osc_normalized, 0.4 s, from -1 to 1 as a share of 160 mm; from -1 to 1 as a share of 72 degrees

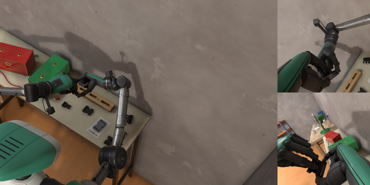R 517 97 1080, -80 44 -42, 49 87 -1, 30, tips 14 14 124, 14 73 125, 6 45 63, -10 42 56, -22 42 51. L 497 103 1105, 49 -3 -87, -79 42 -45, 11, tips 15 -29 124, 24 -55 126, 7 -56 125, -10 -40 66, -21 -39 60. Camera -225 -524 2455, 53 23 -82, 51 -86 9

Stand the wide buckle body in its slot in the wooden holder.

[0.027, -0.012, 0.003, 0.000, 0.000, 0.000, 0.33, -0.007, -0.102, 0.012, -0.015, 0.107, 0.020, 0.000, 0.000, 0.000, 0.000, 0.000, 0.000, 0.000, 0.000, 0.000, -0.006, 0.006, 0.017, 0.000, 0.000, 0.000, 1.00, 0.006, -0.103, -0.031, -0.010, 0.025, -0.018, -0.007, 0.041, -0.019, 0.000, 0.002, -0.014, -0.001, 0.002, -0.012]
